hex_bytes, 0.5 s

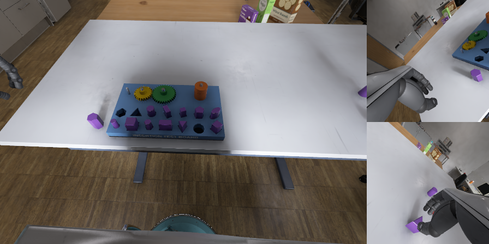R 619 354 253, 0 100 0, 29 0 96, 30, tips 15 24 124, 22 69 126, 4 70 125. L -420 267 274, 0 100 0, -16 0 -99, 20, tips 15 -29 124, 21 -64 125, 4 -65 126. Camera 427, 0 83 55, 100 0 0

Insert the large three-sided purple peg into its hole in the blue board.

8037AC8747E680B83BB1A8008008008007EC8008007EB803800800800800800800CA6800800800800800800800800800
